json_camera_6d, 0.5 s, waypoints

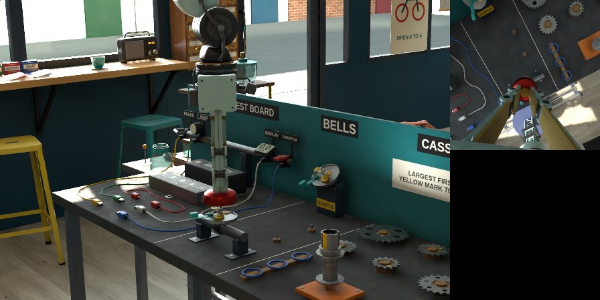R -11 65 1677, 3 97 23, 2 23 -97, 25. Camera 616, -3 -97 -23
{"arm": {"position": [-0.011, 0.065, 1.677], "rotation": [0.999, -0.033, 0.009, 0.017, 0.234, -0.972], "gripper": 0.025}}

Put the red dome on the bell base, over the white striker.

{"arm": {"position": [-0.011, 0.071, 1.678], "rotation": [0.999, -0.033, 0.010, 0.017, 0.232, -0.973], "gripper": 0.017}}
